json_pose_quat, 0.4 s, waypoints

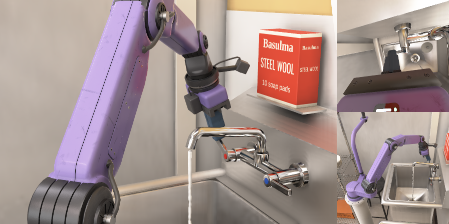R 528 338 1064, 36 13 -92, 1 -99 -14, 0. Camera 41 -516 1361, 38 89 -25, 92 -40 -1
{"arm": {"position": [0.528, 0.338, 1.064], "rotation": [0.067, -0.981, 0.010, -0.183], "gripper": 0.000}}

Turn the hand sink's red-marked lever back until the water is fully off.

{"arm": {"position": [0.528, 0.353, 1.042], "rotation": [0.073, -0.980, 0.011, -0.186]}}
